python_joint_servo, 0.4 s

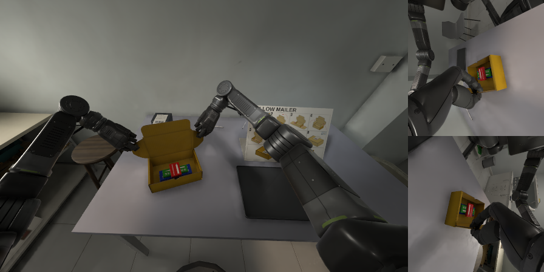R joints 83 23 -59 47 105 -99 -136, 606 -140 182, 37 40 -84, -86 50 -14, 0, tips 14 39 123, 22 49 125, 6 56 123, -10 40 59, -21 40 53. L joints 72 26 -40 62 93 -101 -124, 588 156 182, 42 -35 -84, 78 61 13, 0, tips 15 -38 123, 24 -48 125, 7 -56 123, -10 -41 57, -22 -41 52. Torso joints 245. Base. Head -15 36. Camera 122 -22 592, 73 -20 -65, -25 -97 2
right.servo_j([1.449, 0.404, -1.021, 0.828, 1.835, -1.734, -2.381])
right.gripper.move(0.000)
right.move_thumb(0.014, 0.039, 0.123)
right.move_index(0.022, 0.049, 0.125)
right.move_middle(0.006, 0.056, 0.123)
right.move_ring(-0.010, 0.040, 0.059)
right.move_little(-0.021, 0.040, 0.053)
left.servo_j([1.261, 0.457, -0.703, 1.083, 1.627, -1.767, -2.159])
left.gripper.move(0.000)
left.move_thumb(0.015, -0.038, 0.123)
left.move_index(0.024, -0.048, 0.125)
left.move_middle(0.007, -0.056, 0.123)
left.move_ring(-0.010, -0.041, 0.057)
left.move_little(-0.022, -0.041, 0.052)
torso.move(0.245)
base.move(0.000, 0.000, 0.000)
head.move(-0.254, 0.621)

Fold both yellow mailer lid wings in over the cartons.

right.servo_j([1.314, 0.556, -0.946, 1.157, 1.872, -1.559, -2.152])
right.move_thumb(0.020, 0.068, 0.108)
right.move_index(0.018, 0.031, 0.116)
right.move_middle(0.005, 0.045, 0.117)
right.move_ring(-0.010, 0.041, 0.057)
right.move_little(-0.021, 0.041, 0.052)
left.servo_j([1.114, 0.546, -0.627, 1.348, 1.643, -1.625, -1.960])
left.move_thumb(0.020, -0.069, 0.108)
left.move_index(0.017, -0.030, 0.115)
left.move_middle(0.006, -0.046, 0.118)
left.move_ring(-0.010, -0.043, 0.055)
left.move_little(-0.021, -0.041, 0.051)
